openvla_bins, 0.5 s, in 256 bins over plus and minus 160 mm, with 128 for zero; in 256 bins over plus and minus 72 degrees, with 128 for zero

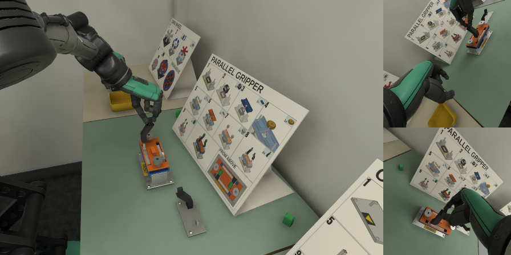R -115 -25 700, 1 84 55, 95 -18 25, 0, tips 15 37 124, 16 58 126, 7 45 63, -10 42 56, -22 42 51. L -261 -140 865, -1 84 55, -98 -11 16, 20, tips 15 -22 124, 15 -71 125, 6 -43 74, -9 -40 66, -21 -39 59. Base. Camera 1342, 2 -84 -55

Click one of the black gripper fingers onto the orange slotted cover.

126 135 131 131 132 129 0 128 128 128 128 128 128 128 128 128 128 128 128 128 128 128 128 128 128 128 128 128 51 128 128 128 128 128 128 128 128 128 128 128 128 128 128 128 128 128 128
